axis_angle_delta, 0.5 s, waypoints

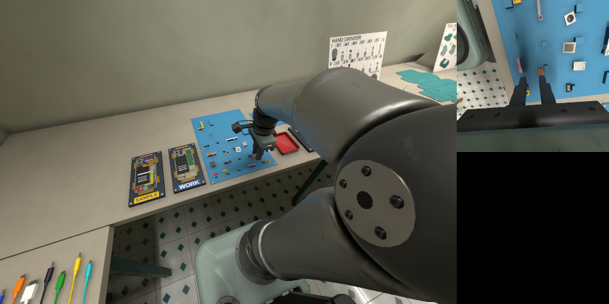R 315 -99 42, 0 1 -100, 100 -6 0, 21. Camera 5 124 485, 61 -22 -76, -33 -94 0

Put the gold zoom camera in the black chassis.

position: -2.2 -4.5 -1.0; rotation: -0.56 0.20 -0.81 0.9
